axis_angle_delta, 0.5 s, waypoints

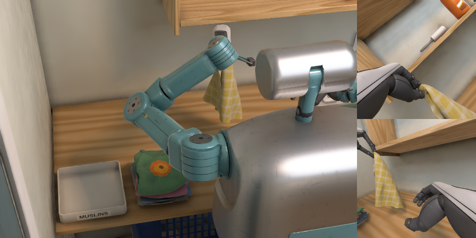R 416 -166 211, 2 77 -63, 98 9 15, 45, tips 15 17 124, 21 77 125, 4 77 125. L 498 76 389, 53 -12 -84, -82 17 -54, 0, tips 15 -37 126, 22 -51 126, 3 -49 127. Base. Camera -797 480 1234, 75 -16 -64, -20 -98 1

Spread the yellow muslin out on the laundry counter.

right position: -0.3 -0.2 -0.1; rotation: 0.85 0.36 -0.38 8.3; gripper: 4.4; thumb: 0.0 0.0 0.0; index: 0.0 0.0 0.0; middle: 0.0 0.0 0.0
left position: -3.3 -3.4 5.8; rotation: -0.05 -0.30 -0.95 8.2; gripper: 0.1; thumb: 0.4 -3.9 -2.0; index: -0.4 2.3 -1.2; middle: 0.2 1.4 -0.9
base: 0.0 0.0 0.0
